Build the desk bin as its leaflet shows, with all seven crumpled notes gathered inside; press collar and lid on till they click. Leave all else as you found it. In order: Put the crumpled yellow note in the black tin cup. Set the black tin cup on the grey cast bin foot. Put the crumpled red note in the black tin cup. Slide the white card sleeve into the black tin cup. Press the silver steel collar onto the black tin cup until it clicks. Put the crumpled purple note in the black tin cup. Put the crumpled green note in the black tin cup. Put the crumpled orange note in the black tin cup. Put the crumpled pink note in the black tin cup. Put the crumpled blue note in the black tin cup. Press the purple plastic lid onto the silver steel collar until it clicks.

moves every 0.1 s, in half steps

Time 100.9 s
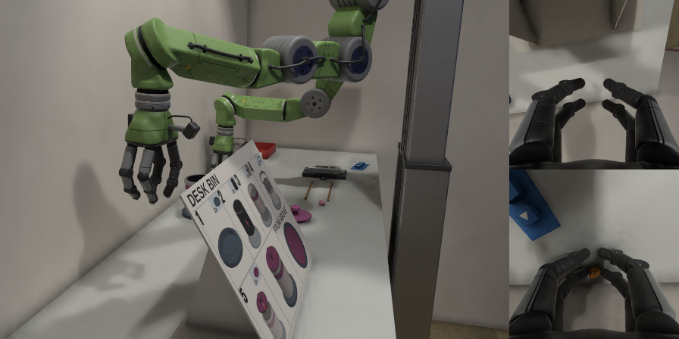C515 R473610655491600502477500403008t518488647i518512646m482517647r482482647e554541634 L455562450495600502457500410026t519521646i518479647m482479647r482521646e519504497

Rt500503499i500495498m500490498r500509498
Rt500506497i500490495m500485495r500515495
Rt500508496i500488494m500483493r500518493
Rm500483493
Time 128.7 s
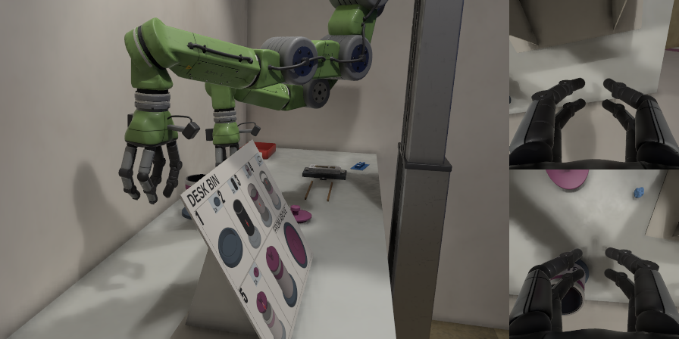C515 R487583546508599493498494400032t518476647i518524647m482524646r482476647e543529597 L455562450495600502457500410026t519521646i518479647m482479647r482521646e519504497

R540518471500462506500
R539518473500462506500
R537518472498462506500
R537520472498460504500
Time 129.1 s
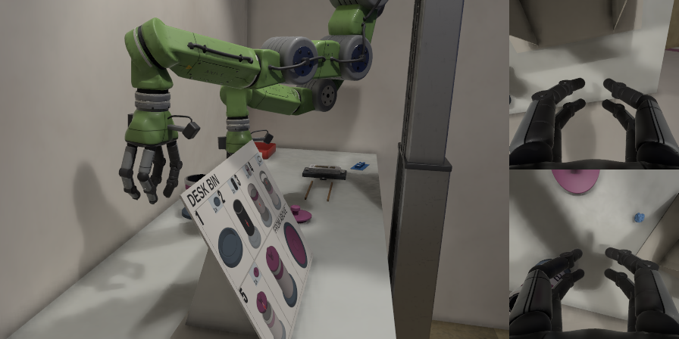C515 R494587539505600495526493404032t518476647i518524647m482524646r482476647e548531595 L455562450495600502457500410026t519521646i518479647m482479647r482521646e519504497

R537520472498460504500
R537518472500462506500
R539518473500462506500
R539518473498462506500
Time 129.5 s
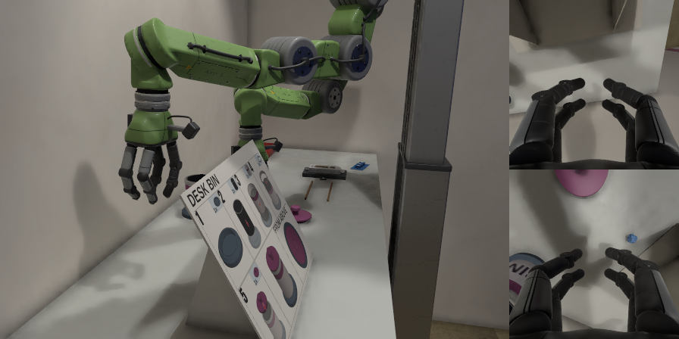C515 R501591533503600496552495415032t518476647i518524647m482524646r482476647e552532593 L455562450495600502457500410026t519521646i518479647m482479647r482521646e519504497

R539520473498460504500
R537520472498460506500
R537518472500462506500
R540520471500462506500
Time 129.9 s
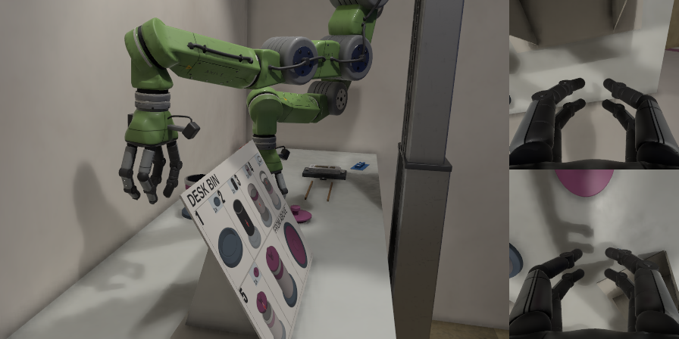C515 R508595528501600496572497430032t518476647i518524647m482524646r482476647e556533592 L455562450495600502457500410026t519521646i518479647m482479647r482521646e519504497

R540520471498462506500
R539520473498462504500
R537518474498464504500
R531514478498472504500
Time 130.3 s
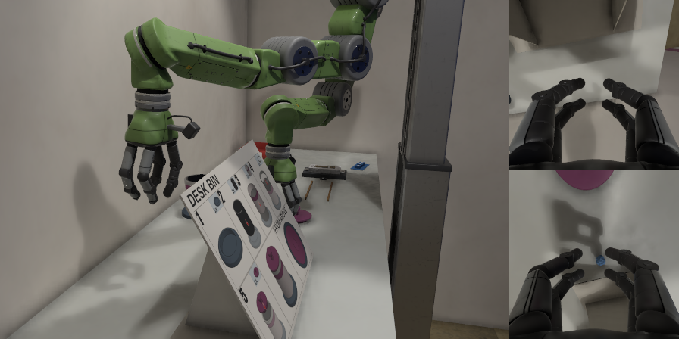C515 R516600521499600495589499455032t518476647i518524647m482524646r482476647e559533589 L455562450495600502457500410026t519521646i518479647m482479647r482521646e519504497

R521510485498480504500
R511504494499490502500
hold
hold
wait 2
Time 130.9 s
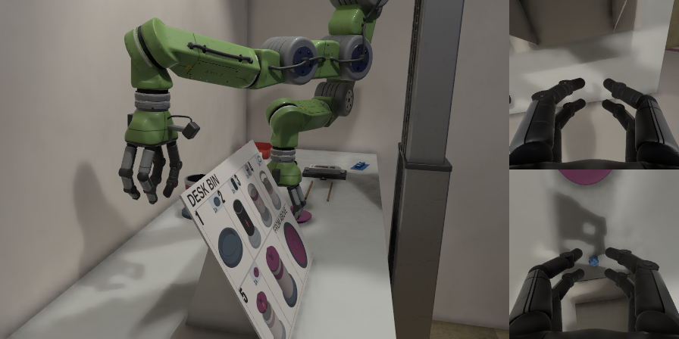C515 R518601520498600495592500461032t518476647i518524647m482524646r482476647e560533589 L455562450495600502457500410026t519521646i518479647m482479647r482521646e519504497

R504518502
R504538502
R503546503
R501538503
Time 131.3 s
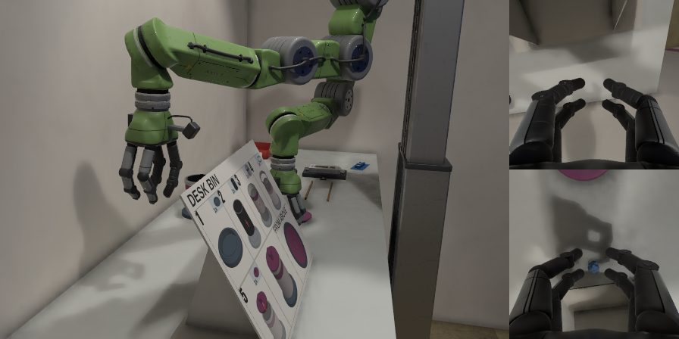C515 R518607520498600495592500460032t518476647i518524647m482524646r482476647e560533588 L455562450495600502457500410026t519521646i518479647m482479647r482521646e519504497

R501522503
R502506501
hold
Rt500503500i500497500m500498500r500504500
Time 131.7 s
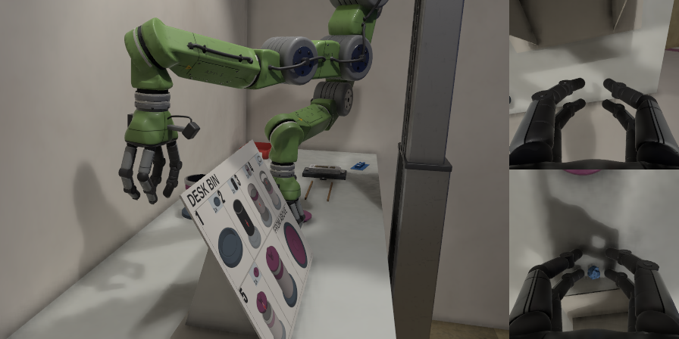C515 R518610520498600495592500460032t518476647i518524647m482524646r482476647e559533588 L455562450495600502457500410026t519521646i518479647m482479647r482521646e519504497

Rt500508500i500492500m500492500r500509500
Rt500512500i500488500m500489500r500512500
Rt500507500i500489500m500489500r500506500
Rt500505500i500495500m500501500r500501499
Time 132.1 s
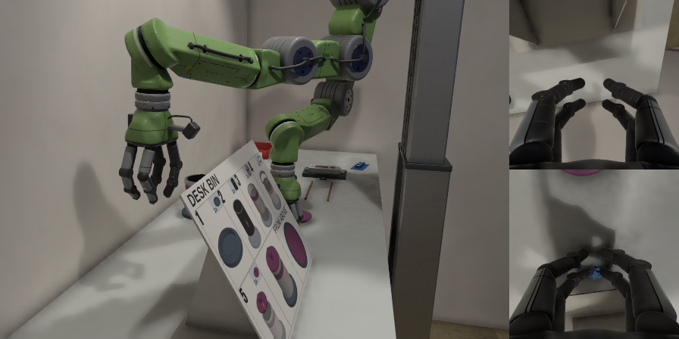C515 R518610520498600495592500460012t518486647i518514647m482517647r482483648e559533588 L455562450495600502457500410026t519521646i518479647m482479647r482521646e519504497

Rt500501500i500498499m500497499r500505498
Rt500504498i500495497m500492497r500511496
Rt500507496i500490495m500486494r500516494
Rt500508496i500489495m500483493r500518493
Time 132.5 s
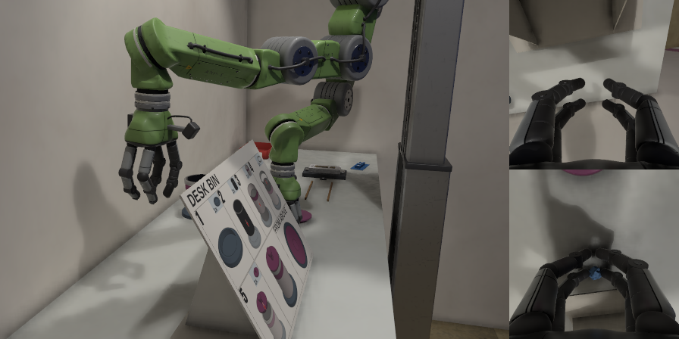C515 R518611520498600495592500460001t518491645i518508644m482517647r482485647e559533588 L455562450495600502457500410026t519521646i518479647m482479647r482521646e519504497

Rm500484494
hold
hold
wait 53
R498476506
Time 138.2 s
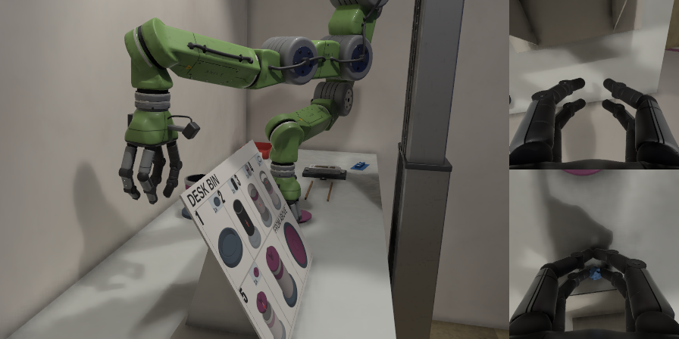C515 R518610520498600495592500460000t518493644i518505643m482517646r482485647e559533588 L455562450495600502457500410026t519521646i518479647m482479647r482521646e519504497

R488454513
R466444531
R444448553
R429450564
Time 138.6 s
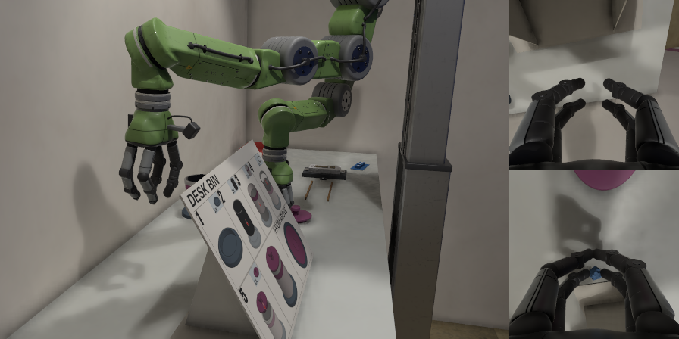C515 R511601526498600495592500460000t518493644i518505643m482517646r482485647e558534592 L455562450495600502457500410026t519521646i518479647m482479647r482521646e519504497

R425452567
R425454569
R425454569
R425452569
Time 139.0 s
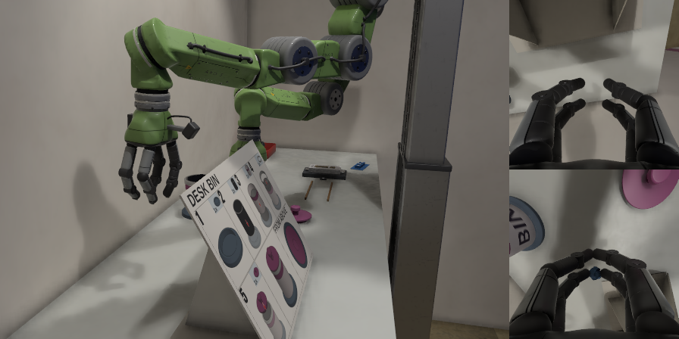C515 R495591539498600494592499460000t518493644i518505643m482517646r482485647e552533597 L455562450495600502457500410026t519521646i518479647m482479647r482521646e519504497

R425452567
R424454566
R424458566
R424466571
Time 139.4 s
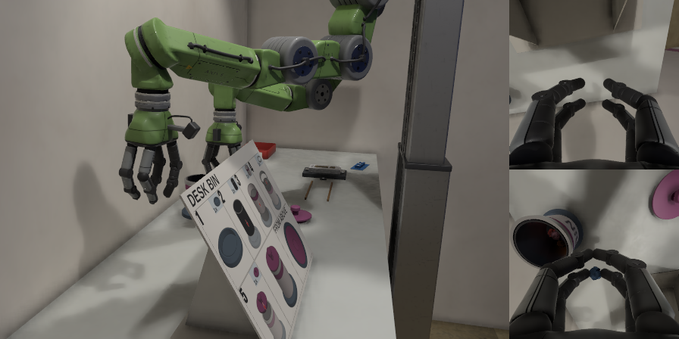C515 R479582553498600494592499461000t518493644i518505643m482517646r482485647e544530600 L455562450495600502457500410026t519521646i518479647m482479647r482521646e519504497

R427476568
R441500556
R458522539
R478536521
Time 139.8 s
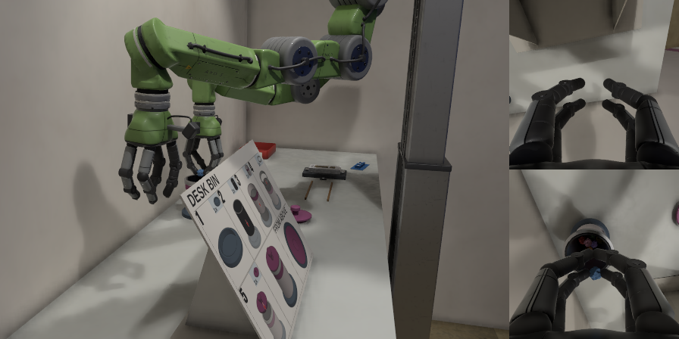C515 R466582564499600495592499460000t518493644i518505643m482517646r482485647e536526602 L455562450495600502457500410026t519521646i518479647m482479647r482521646e519504497

R494536510t500503499i500495498r500516494
R501522503t500499500i500499500m500488496r500511496
Rt500493502i500508503m500496499r500502499
Rt500489503i500513503m500502500r500496500
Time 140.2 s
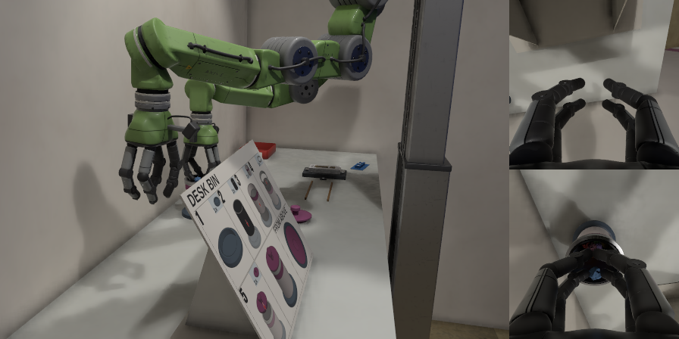C515 R465587565498600495592500461000t518490644i518507644m482517647r482485647e535526603 L455562450495600502457500410026t519521646i518479647m482479647r482521646e519504497

Rt500490502i500513503m500503500r500496500
Rr500496499
Rr500498500
hold
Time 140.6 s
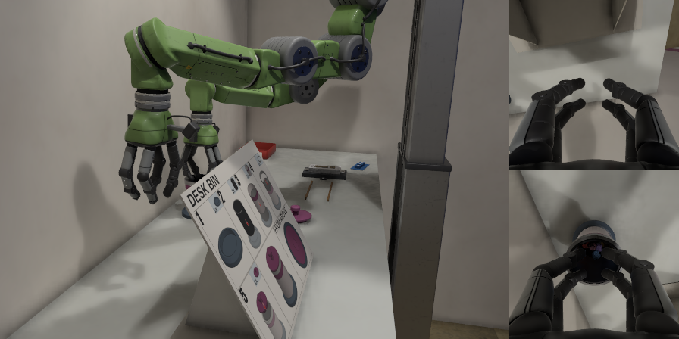C515 R465587565498600495592500460022t518481646i518519647m482519647r482480646e535526603 L455562450495600502457500410026t519521646i518479647m482479647r482521646e519504497

hold
Rr500501500
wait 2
R507476503t500495500i500505500m500505500r500495500
R517456500
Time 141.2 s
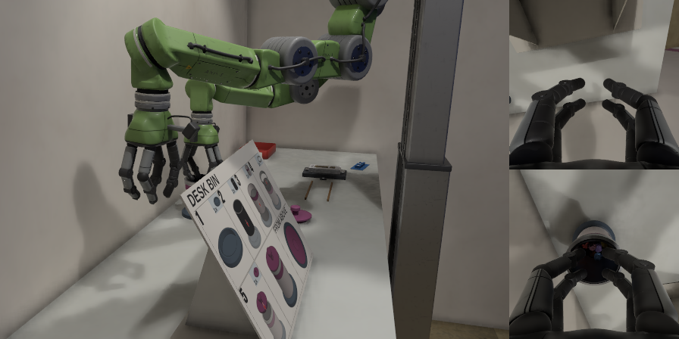C515 R465586565498600495592500460025t518479646i518520647m482521647r482480647e536526603 L455562450495600502457500410026t519521646i518479647m482479647r482521646e519504497

R548458494502500501500
R582476490503500499500
R605490486
R609500486503500499500
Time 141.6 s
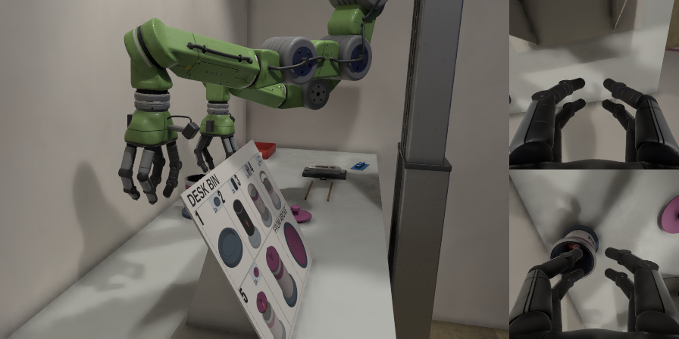C515 R476580563498600496592500460032t518476646i518524647m482525647r482476647e546531605 L455562450495600502457500410026t519521646i518479647m482479647r482521646e519504497

R609512486503500497500
R607522485
R605530486503498497500
R605534486
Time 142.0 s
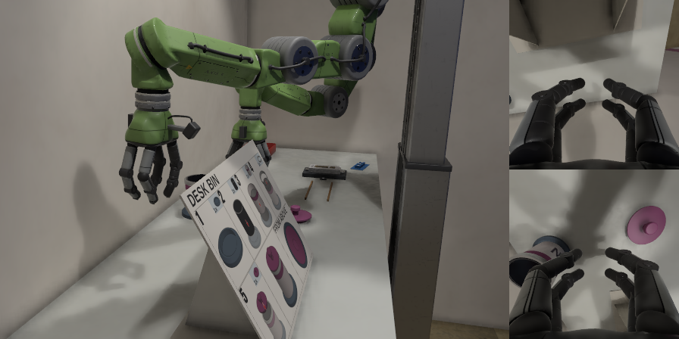C515 R500583560498600498592501461032t518476646i518524647m482525647r482475647e561538609 L455562450495600502457500410026t519521646i518479647m482479647r482521646e519504497

R603538486502500496500
R600540487502500496500
R595542489
R588538490501500498500
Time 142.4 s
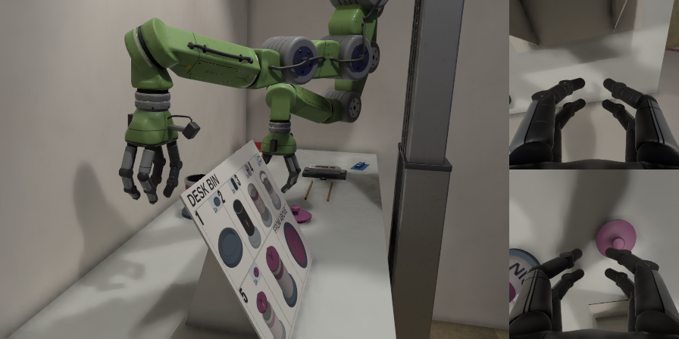C515 R521591557499600499592500461032t518476646i518524647m482525647r482475647e572542614 L455562450495600502457500410026t519521646i518479647m482479647r482521646e519504497

R570530492501500498500
R548520494
R525510497
hold
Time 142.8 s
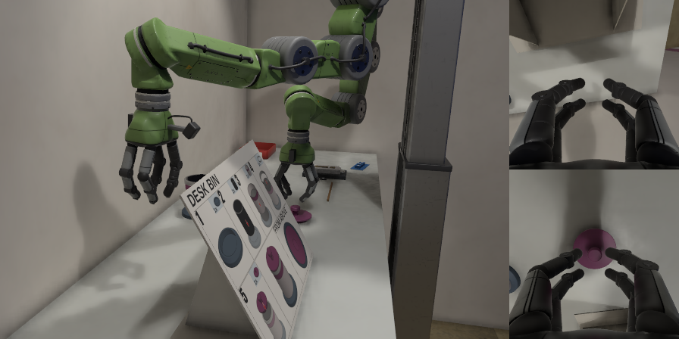C515 R531596556500600500592500461032t518476646i518524647m482525647r482475647e577544618 L455562450495600502457500410026t519521646i518479647m482479647r482521646e519504497

hold
hold
R504518500
R504536500
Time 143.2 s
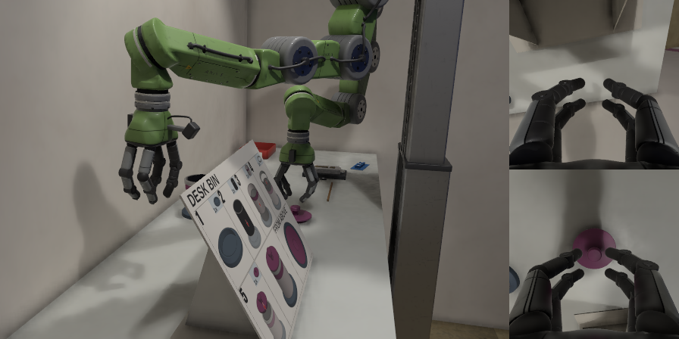C515 R531597556500600500592500461032t518476646i518524647m482525647r482475647e577544618 L455562450495600502457500410026t519521646i518479647m482479647r482521646e519504497

R504542500
R504534502
R504520502
hold
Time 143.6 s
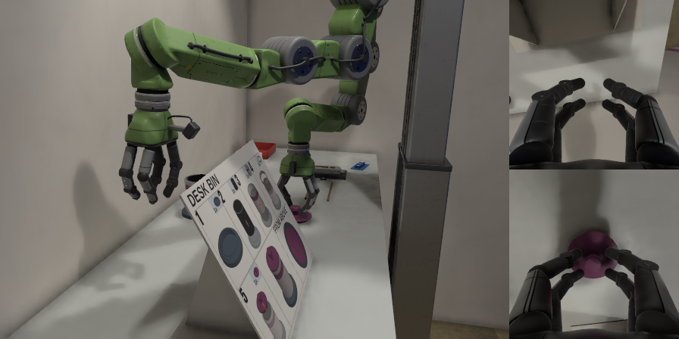C515 R532605555500600500592500461032t518476646i518524647m482525647r482475647e577544618 L455562450495600502457500410026t519521646i518479647m482479647r482521646e519504497

R501500503
Rt500502500i500497500m500497500r500503500
Rt500504500i500495500m500495500r500505500
Rt500504500i500495500m500495500r500505500
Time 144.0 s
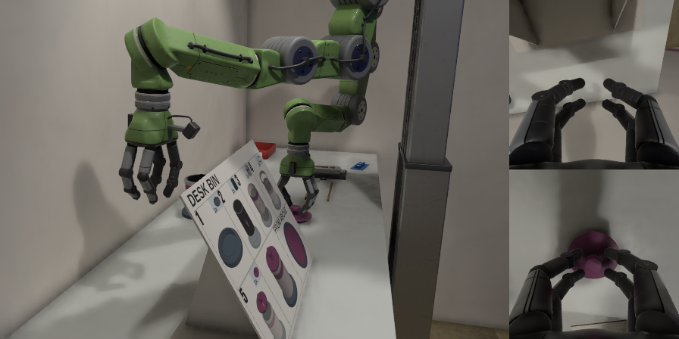C515 R532605555500600500592500461028t518478646i518522647m482522647r482478647e577544618 L455562450495600502457500410026t519521646i518479647m482479647r482521646e519504497

Rt500504500i500495500m500495500r500505500
Rt500504500i500495500m500495500r500505500
Rt500504500i500495500m500495500r500505500
Rt500504500i500495500m500495500r500506500
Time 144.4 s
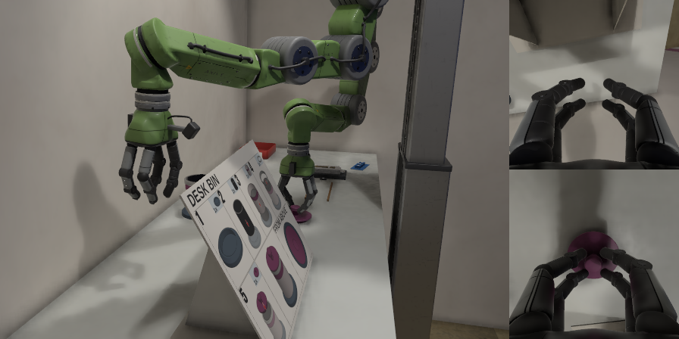C515 R532605555500600500592500461017t518483646i518516647m482517647r482484647e577544618 L455562450495600502457500410026t519521646i518479647m482479647r482521646e519504497

Rt500504500i500495500m500495500r500506500
Rt500504500i500495500m500495500r500506500
Rt500504500i500495500m500495500r500506500
Rt500504501i500494500m500495500r500506500
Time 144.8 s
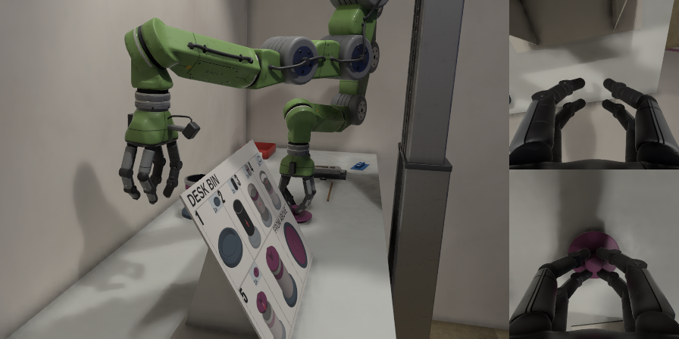C515 R532605555500600500592500461006t518488646i518510647m482511647r482490647e577544618 L455562450495600502457500410026t519521646i518479647m482479647r482521646e519504497

Rt500504501i500494500m500495500r500506500
Rt500505500i500500499m500494500
Rt500506497i500491496m500493497r500509496
Rt500514493i500478490m500480490r500521489
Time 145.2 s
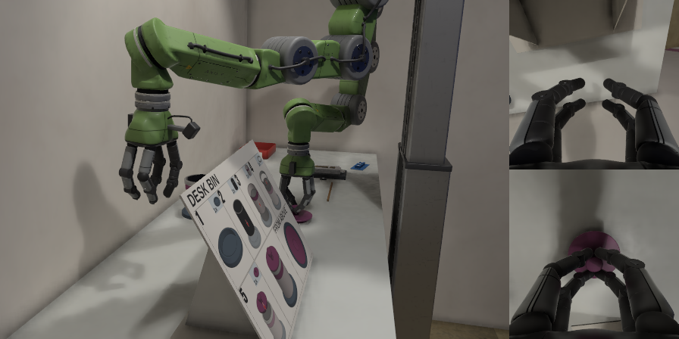C515 R532605555500600500592500461000t518492647i518508647m482507647r482493648e577544618 L455562450495600502457500410026t519521646i518479647m482479647r482521646e519504497

Rt500521488i500468481m500470481r500531480
Rt500521488i500468480m500468479r500533478
Rm500469480
hold
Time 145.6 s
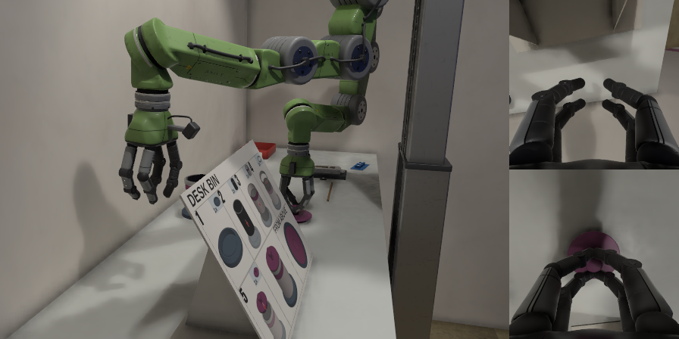C515 R532605555500600500592500461000t519494646i518504646m482505646r482495647e577544618 L455562450495600502457500410026t519521646i518479647m482479647r482521646e519504497

hold
R499476502
R493452501
R472432504
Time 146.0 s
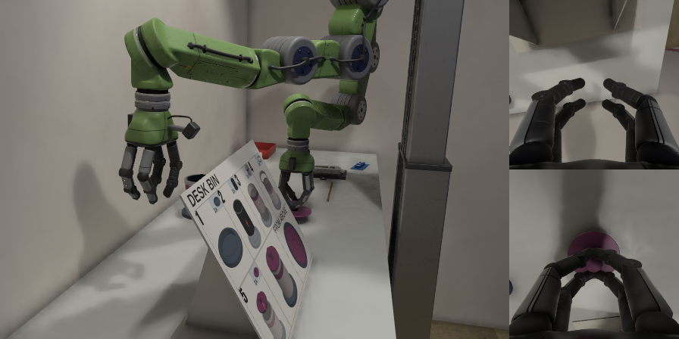C515 R531600555500600499592500461000t519494646i518504646m482505646r482495647e577544618 L455562450495600502457500410026t519521646i518479647m482479647r482521646e519504497

R451426508
R436420509
R429422510
R424428512
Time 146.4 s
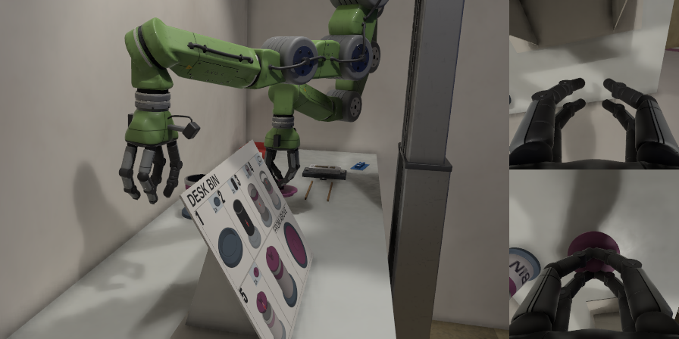C515 R519585557500600499592499461000t519494646i518504646m482505646r482495647e570541613 L455562450495600502457500410026t519521646i518479647m482479647r482521646e519504497

R417436512
R412450514t500518490i500473483m500473483r500529482
R405460515t500514493i500478488m500478488r500524487
R401472516t499515492i500476486m500477486r500526485
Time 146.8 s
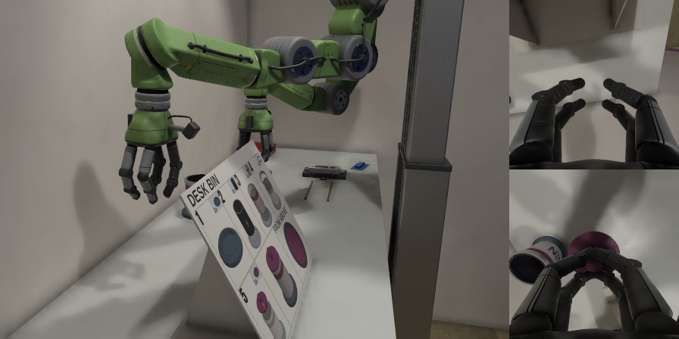C515 R503575559501600499592499461000t519494646i518504646m482505646r482495647e558534606 L455562450495600502457500410026t519521646i518479647m482479647r482521646e519504497

R399482515t499518491i500473484m500474484r500528483
R398492517t499520489i500471481m500471481r500531480
R398496517t500521488i500469480m500470480r500532479
R403498515
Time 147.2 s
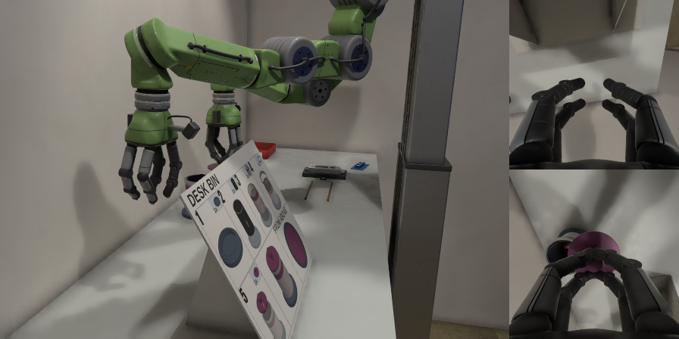C515 R479572562501600500592499461000t519494646i518504646m482505646r482495647e542527602 L455562450495600502457500410026t519521646i518479647m482479647r482521646e519504497

R414500515
R442510511
R470520505
R490518503
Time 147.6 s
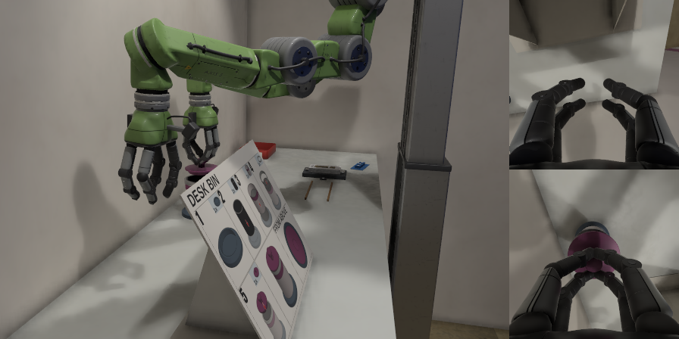C515 R465575564501600500592499461000t519495646i518504646m482505646r482495647e533521600 L455562450495600502457500410026t519521646i518479647m482479647r482521646e519504497

hold
Rt499518490i500473483m500473483r500529482
Rt499514493i500478488m500478488r500524487
R504500502
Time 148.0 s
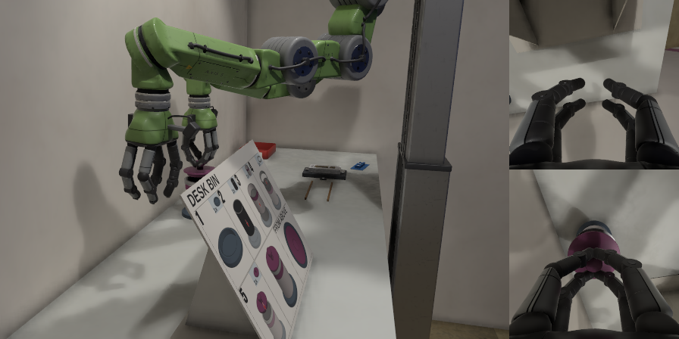C515 R464575564500600500592500461000t519494646i518505646m482505646r482495647e533522600 L455562450495600502457500410026t519521646i518479647m482479647r482521646e519504497

R504508502r500524486
R506516502
R506514502i500477487
R506510502
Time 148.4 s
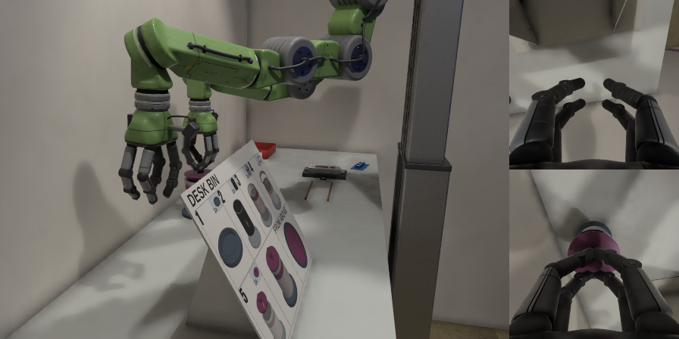C515 R465578564500600500592500461000t519494646i518505646m482505646r482495647e533523600 L455562450495600502457500410026t519521646i518479647m482479647r482521646e519504497

R504506502
R504508502
R502508501
R502510501
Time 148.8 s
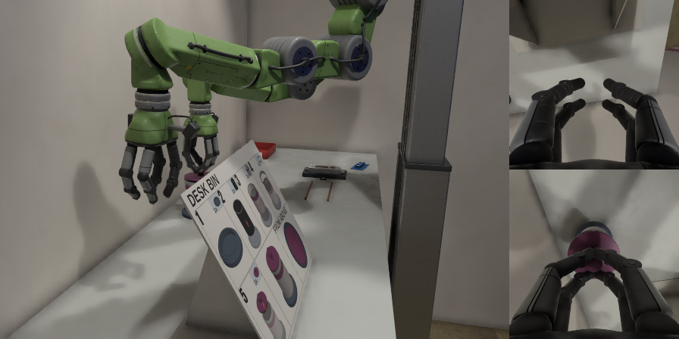C515 R465580564500600500592500461000t519494646i518505646m482505646r482495647e533523601 L455562450495600502457500410026t519521646i518479647m482479647r482521646e519504497

R501512503
R503512503
R503516503t500516491i500475485m500475485r500527484
R504520502t500518490i500472483m500472483r500530482
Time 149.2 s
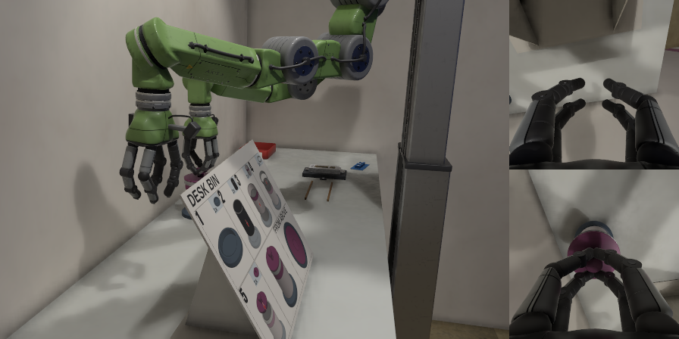C515 R465581564500600499592500461000t519494646i518505646m482505646r482495647e533523600 L455561450495600502457500410026t519521646i518479647m482479647r482521646e519504497

R503520503t500520488i500469480m500470480r500532479
R503518503t499520488
hold
hold
R505508504
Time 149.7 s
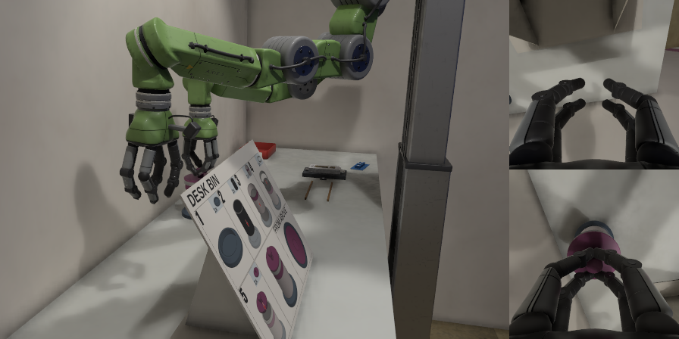C515 R465582564500600499592500461000t519495645i518504646m482505646r482495646e533523600 L455562450495600502457500410026t519521646i518479647m482479647r482521646e519504497

R505500504i500470481m500471481r500531480
Rt499512493i500480488m500480488r500521487
R504500502t499496499i500500497m500500497r500500497
Rt499485501i500515501m500515501r500485500
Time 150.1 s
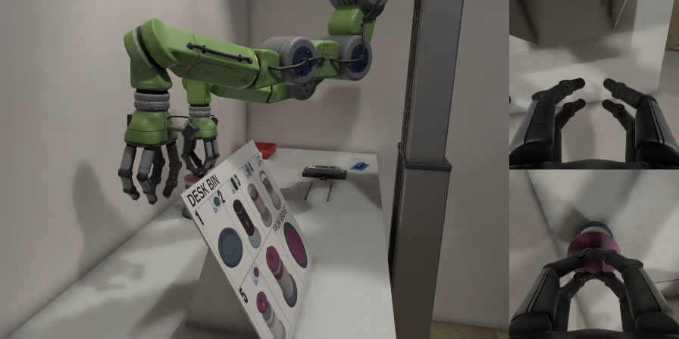C515 R465582564500600500592500461000t519492645i518505645m482506645r482494645e533523601 L455562450495600502457500410026t519521646i518479647m482479647r482521646e519504497

Rt500485501i500517501m500516501r500484500
Rt500487502i500519502m500515502r500483502
Rt500496501i500509501m500507501r500492501
Ri500502500m500502500r500498500
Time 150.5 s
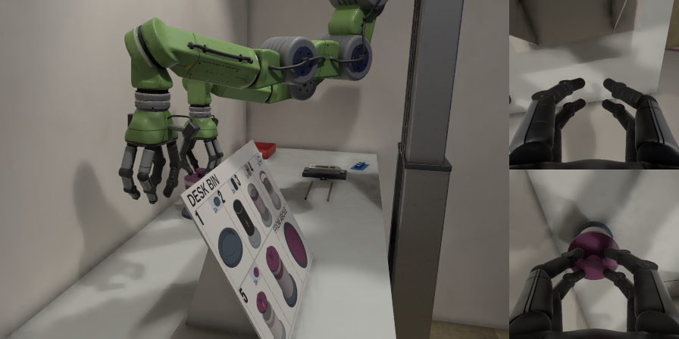C515 R465582564500600500592500461029t518478647i518523646m482522647r482478646e533523601 L455562450495600502457500410026t519521646i518479647m482479647r482521646e519504497

Rt500501500i500499500r500501500
hold
Ri500499500
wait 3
R503484503
R503468503
R502454501
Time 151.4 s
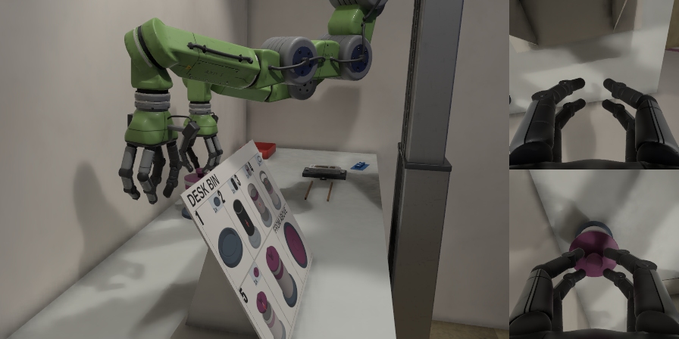C515 R465579564500600499592500461027t518478647i518522646m482522646r482479647e533523601 L455562450495600502457500410026t519521646i518479647m482479647r482521646e519504497

R504448502
R504436502
R504434502
R502444501
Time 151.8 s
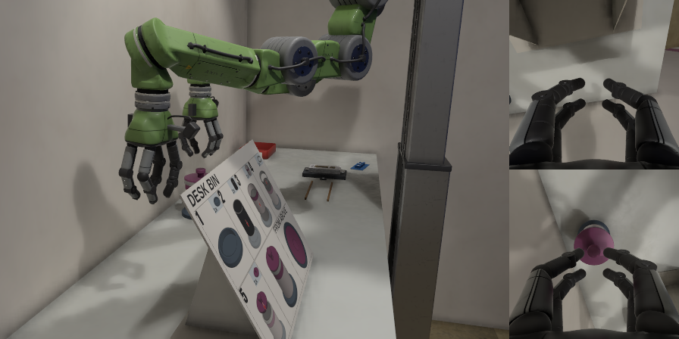C515 R465567564499600499592500461027t518478647i518522646m482522646r482479647e532520600 L455562450495600502457500410026t519521646i518479647m482479647r482521646e519504497

R502460501
R503478503
hold
hold
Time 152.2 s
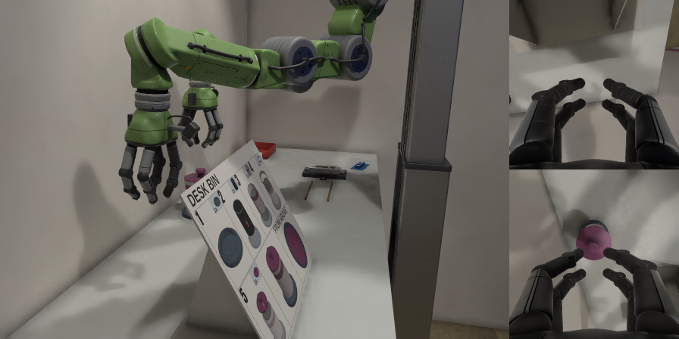C515 R465562564500600499592500461027t518478647i518522646m482522646r482479647e532518600 L455562450495600502457500410026t519521646i518479647m482479647r482521646e519504497

R502498501
hold
hold
hold
hold
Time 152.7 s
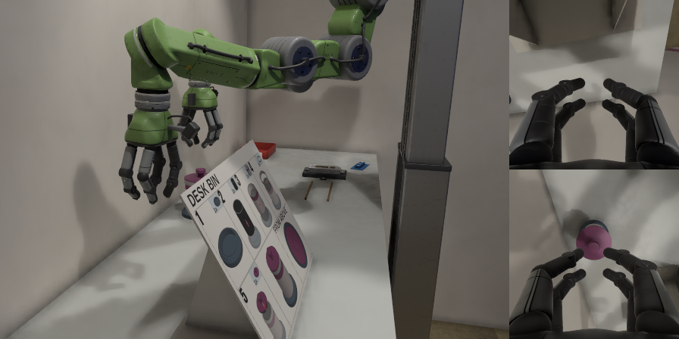C515 R465562564500600500592500461027t518478647i518522646m482522646r482479647e531518599 L455562450495600502457500410026t519521646i518479647m482479647r482521646e519504497

hold
hold
hold
hold
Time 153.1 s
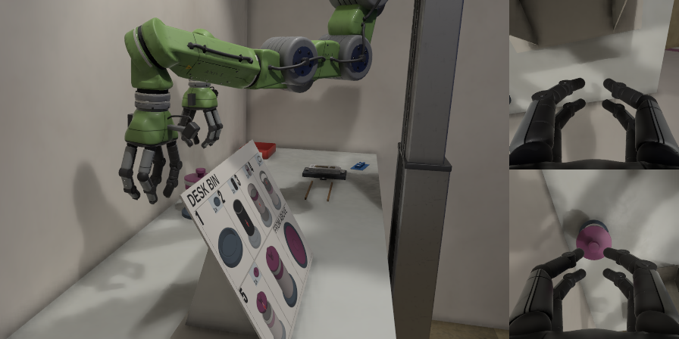C515 R465562564500600500592500461027t518478647i518522646m482522646r482479647e531518600 L455562450495600502457500410026t519521646i518479647m482479647r482521646e519504497

done
